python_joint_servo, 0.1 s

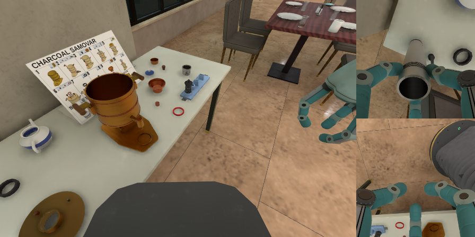R joints 126 67 -92 129 -107 132 85, 312 -307 309, 0 0 -100, -38 92 0, 31, tips 0 -23 147, 20 11 147, -21 12 147. L joints 115 80 -110 53 -129 118 -135, 364 727 182, 0 0 -100, 39 -92 0, 37, tips 0 24 146, 25 -14 146, -23 -14 146. Torso joints 256. Base. Camera 103 0 570, 67 -1 -74, -2 -100 0
right.servo_j([2.195, 1.170, -1.598, 2.256, -1.867, 2.305, 1.490])
right.gripper.move(0.031)
right.move_thumb(0.000, -0.023, 0.147)
right.move_index(0.020, 0.011, 0.147)
right.move_middle(-0.021, 0.012, 0.147)
left.servo_j([1.999, 1.392, -1.911, 0.924, -2.258, 2.062, -2.350])
left.gripper.move(0.037)
left.move_thumb(0.000, 0.024, 0.146)
left.move_index(0.025, -0.014, 0.146)
left.move_middle(-0.023, -0.014, 0.146)
torso.move(0.256)
base.move(0.000, 0.000, 0.000)

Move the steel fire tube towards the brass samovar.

right.servo_j([2.195, 1.172, -1.599, 2.256, -1.867, 2.305, 1.488])
left.servo_j([2.091, 1.392, -1.922, 0.957, -2.352, 2.167, -2.385])
left.gripper.move(0.022)
left.move_thumb(0.000, 0.010, 0.140)
left.move_index(0.007, -0.004, 0.138)
left.move_middle(-0.005, -0.002, 0.137)
